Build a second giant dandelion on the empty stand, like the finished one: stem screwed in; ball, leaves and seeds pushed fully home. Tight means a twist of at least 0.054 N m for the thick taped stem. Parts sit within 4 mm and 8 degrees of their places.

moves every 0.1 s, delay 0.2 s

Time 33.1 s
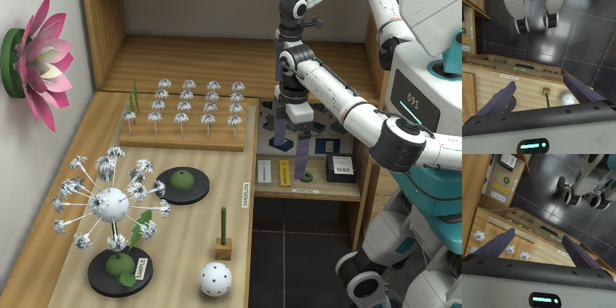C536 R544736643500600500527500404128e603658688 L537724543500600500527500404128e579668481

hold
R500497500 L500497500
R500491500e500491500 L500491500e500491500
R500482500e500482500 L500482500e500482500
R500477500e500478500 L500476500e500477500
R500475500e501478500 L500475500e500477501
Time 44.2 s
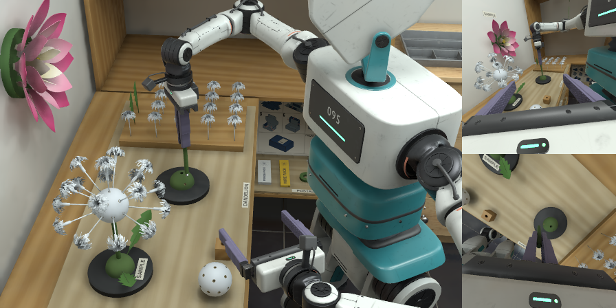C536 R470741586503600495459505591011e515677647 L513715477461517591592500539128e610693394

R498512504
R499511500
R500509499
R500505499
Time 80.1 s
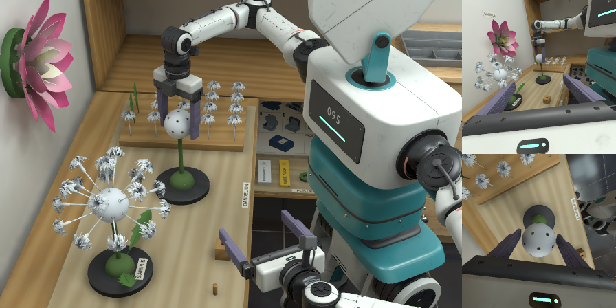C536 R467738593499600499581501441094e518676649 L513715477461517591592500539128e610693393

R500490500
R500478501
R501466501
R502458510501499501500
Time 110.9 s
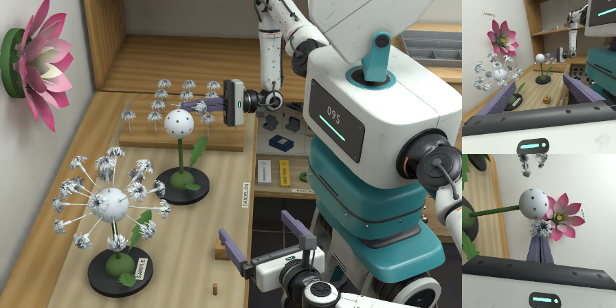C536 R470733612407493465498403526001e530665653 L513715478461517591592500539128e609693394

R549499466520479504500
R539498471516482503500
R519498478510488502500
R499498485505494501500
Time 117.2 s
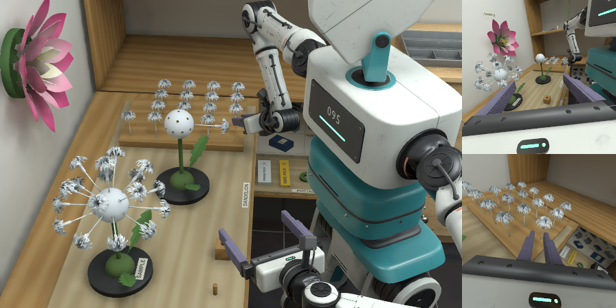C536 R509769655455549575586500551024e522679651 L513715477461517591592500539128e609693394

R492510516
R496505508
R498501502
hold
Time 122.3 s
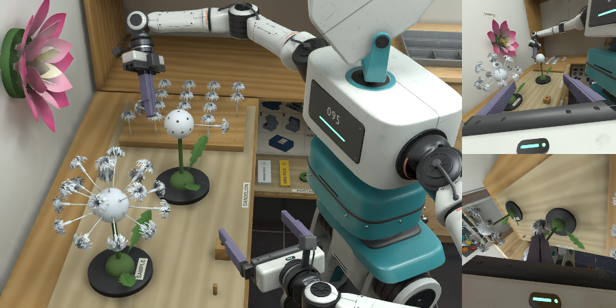C536 R446736608515574434555549567001e511681645 L513715478461517591592500539128e609693394

R502500498
R505500496499500499500
R506499495
R505499496
R505500496
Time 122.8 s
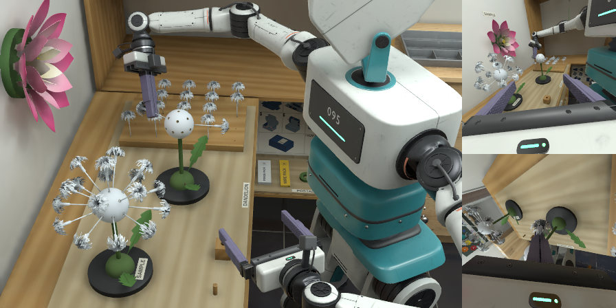C536 R448736607515573433556550567001e512680645 L513715478461517591592500539128e609693394

R507501494
R507500495
R507500495
hold
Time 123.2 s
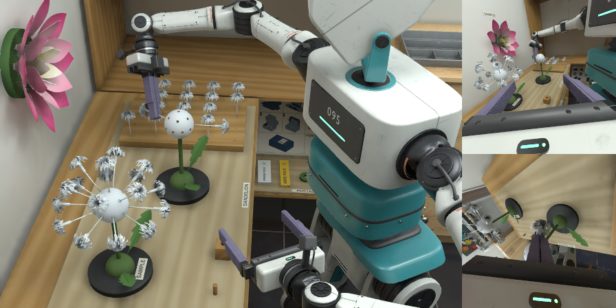C536 R450736604515573433556550567001e514679647 L513715478461517591592500539128e609693394

R502500499
hold
R500500500
hold
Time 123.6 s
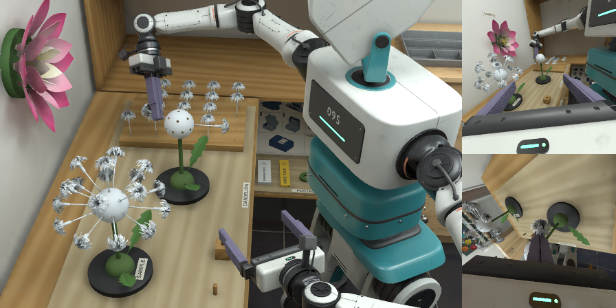C536 R452736603515573433556550567001e516678648 L513715478461517591592500539128e609693394

R500500500500500500513
hold
hold
hold
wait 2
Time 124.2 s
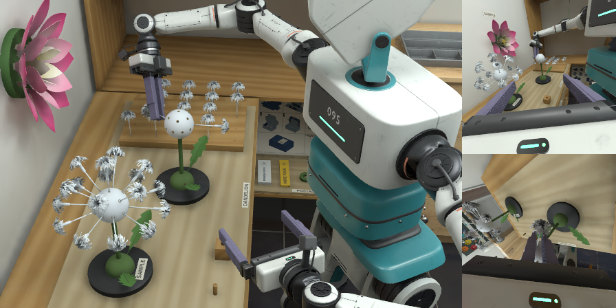C536 R452736603515573433556550567014e516678648 L513715478461517591592500539128e609693394

R499494505
R498488511
R498484517502501499500
R501484521505502497500
R513495521512504492500
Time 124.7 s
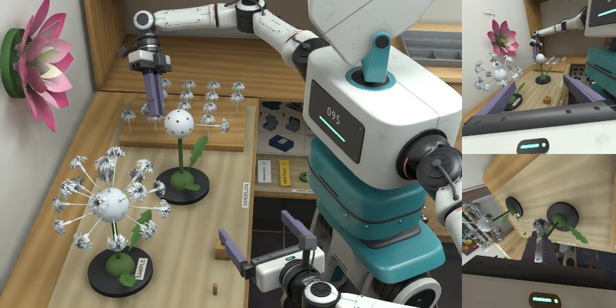C536 R451733606515573433556550567014e516678648 L513715478461517591592500539128e609693394

R525508519519507486500
R535520519526509483500
R541528520530510483500
R544529522532511485500e517492508
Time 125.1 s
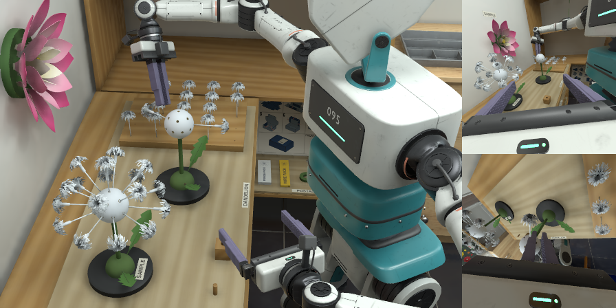C536 R457731615521581445565530569014e518676649 L513715478461517591592500539128e609693394

R545526526533511487503e515494506
R543522531534511490500e514493505
R543519536534511492504e512493504
R541514540535509495500
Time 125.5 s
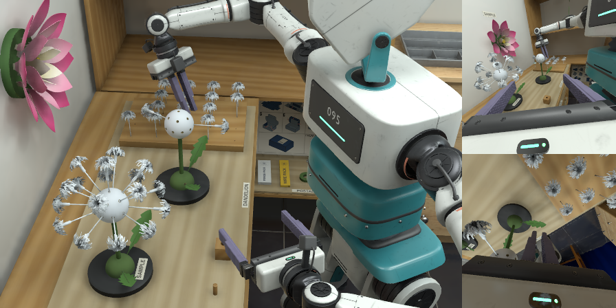C536 R473742623533592478577487563014e525673652 L513715478462517591592500539128e609693394

R538511544536508499500
R535509546537506503500
R532507548536504507504
R526507548534501513500
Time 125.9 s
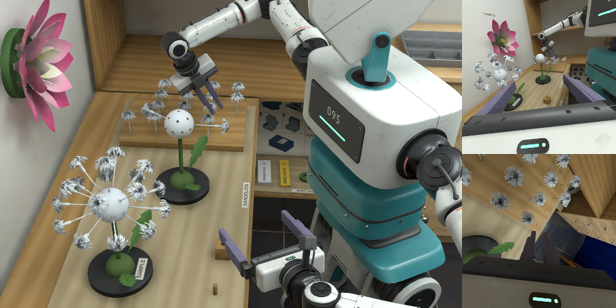C536 R491749639542588521582453534018e531669653 L513715478462517591592500539128e609693394

R521509545531498518500
R515516537525495524500
R508524528517493528500e503496499
R503532519507494527500
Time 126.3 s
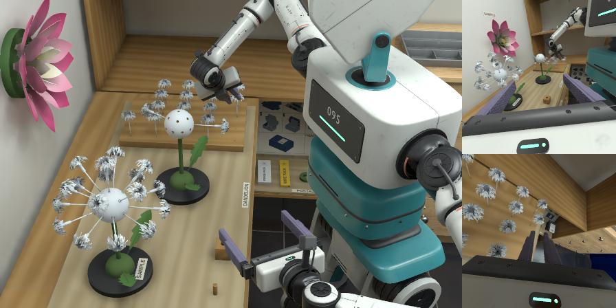C536 R505753660532571563590456505022e535662654 L513715478462517591592500539128e609693394

R499537514500495522500
R498533518499497513500
R497526524499499505500
R497518522
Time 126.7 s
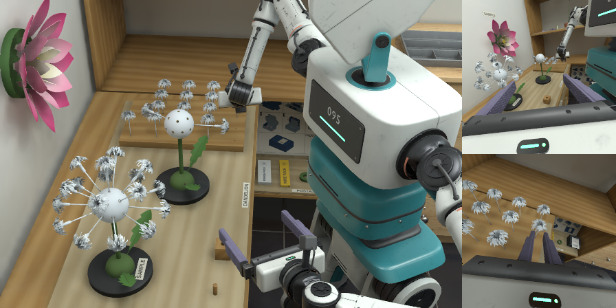C536 R508767672497563578600496507022e534662653 L513715478461517591592500539128e609693394

R498512515
R499506507
hold
hold
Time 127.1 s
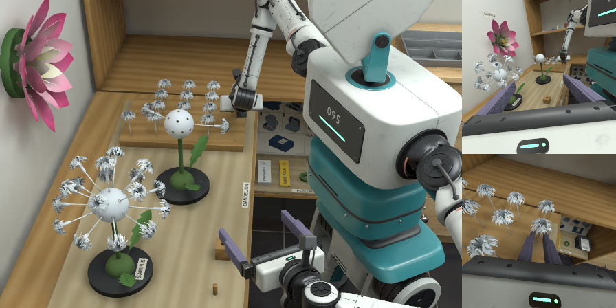C536 R508775680494563577600500508022e531665653 L513715478461517591592500539128e609693394

R500499500500500500478
hold
hold
hold
hold
